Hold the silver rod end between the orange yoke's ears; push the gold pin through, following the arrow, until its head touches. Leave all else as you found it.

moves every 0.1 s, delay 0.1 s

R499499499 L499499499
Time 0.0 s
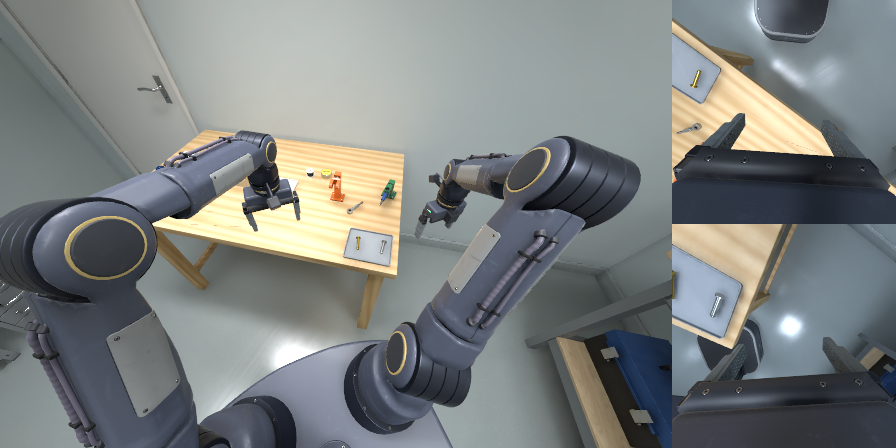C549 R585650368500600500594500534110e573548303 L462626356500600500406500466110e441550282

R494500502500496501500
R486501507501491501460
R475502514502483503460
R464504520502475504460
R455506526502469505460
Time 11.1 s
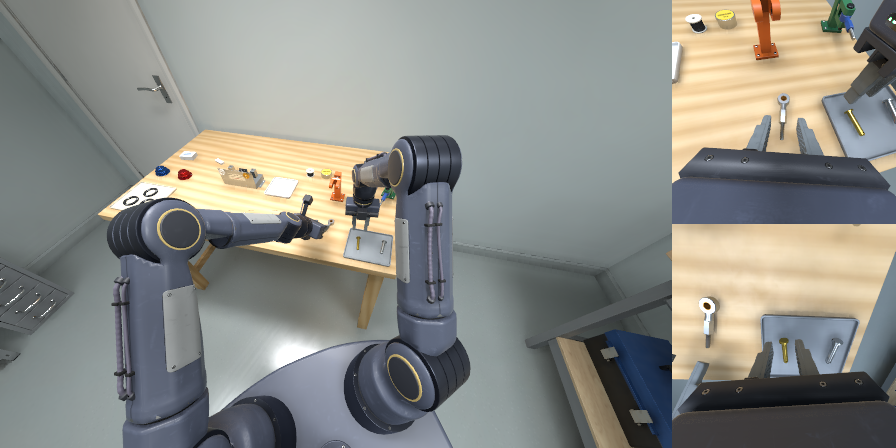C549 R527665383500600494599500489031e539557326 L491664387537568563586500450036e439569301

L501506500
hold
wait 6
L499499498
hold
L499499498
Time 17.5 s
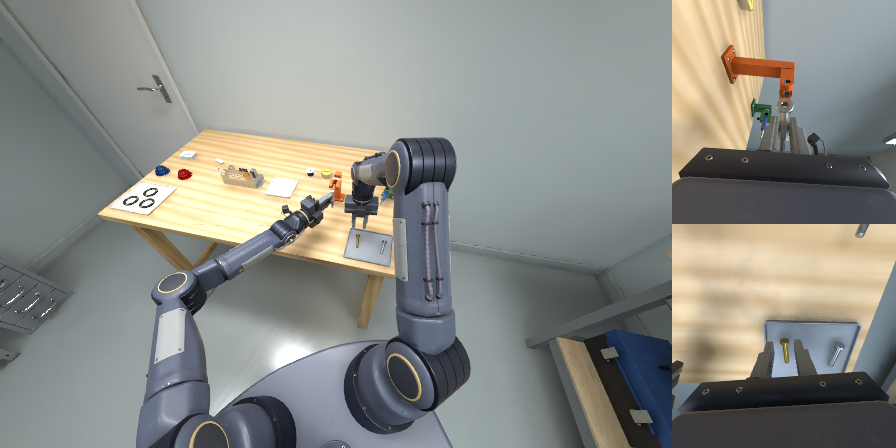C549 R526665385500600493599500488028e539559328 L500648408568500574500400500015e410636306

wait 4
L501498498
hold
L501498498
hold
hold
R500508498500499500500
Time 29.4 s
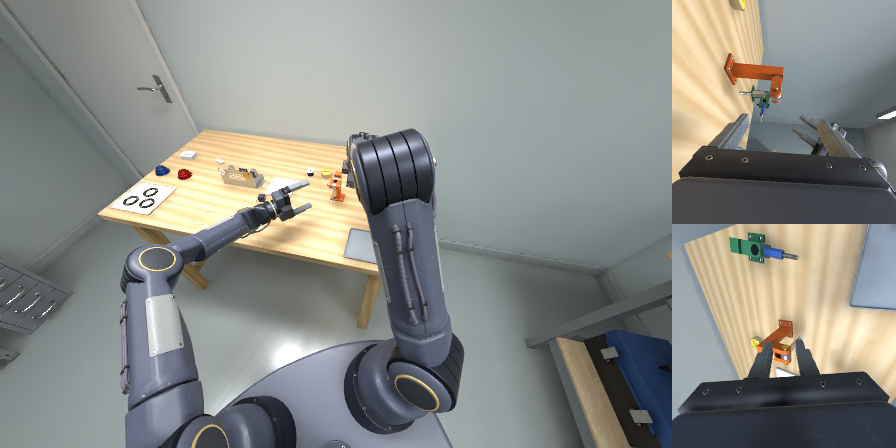C549 R520632411498586551482550415032e522548309 L480643407584500554500400499100e409609307

L500499499
hold
hold
hold
hold
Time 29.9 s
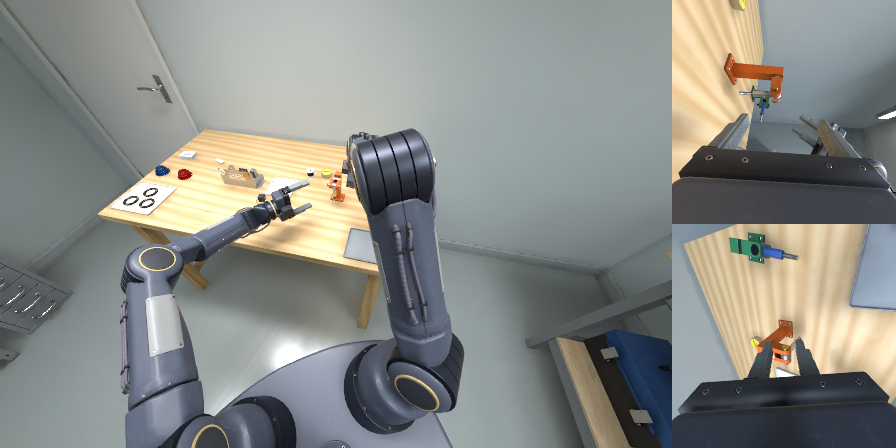C549 R520632411498586551482550415032e522548309 L480643407584500554500400499100e409609307

hold
hold
hold
hold
hold
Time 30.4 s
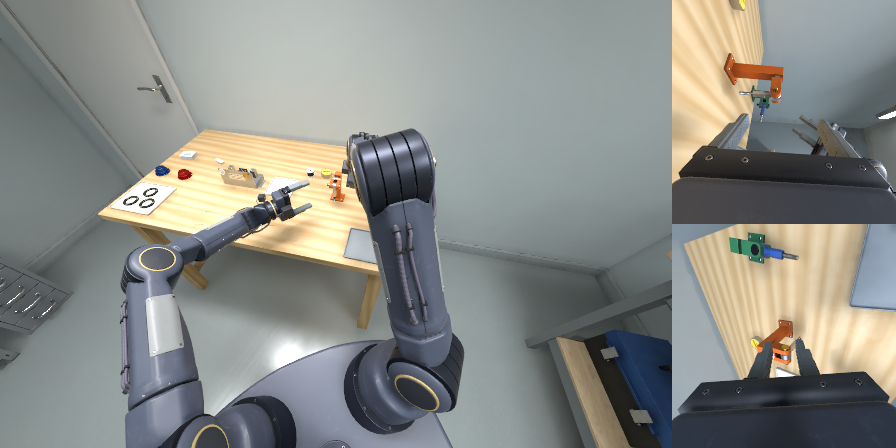C549 R520632411498586551482550415032e522548309 L480643407584500554500400499100e409609307

done
